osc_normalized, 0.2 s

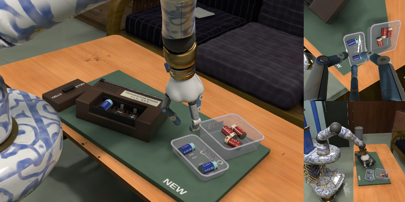R 561 28 593, 27 1 -96, 77 -61 21, 36, tips 0 -26 146, 23 13 147, -22 13 146. Base. Camera 29 -635 1164, 45 72 -53, 87 -48 10

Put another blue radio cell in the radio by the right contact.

[0.087, -0.168, -0.048, 0.037, 0.133, -0.488, 0.50, 0.000, 0.000, 0.000, 0.000, 0.000, 0.000, 0.000, 0.000, 0.000, 0.000, 0.000, 0.000]
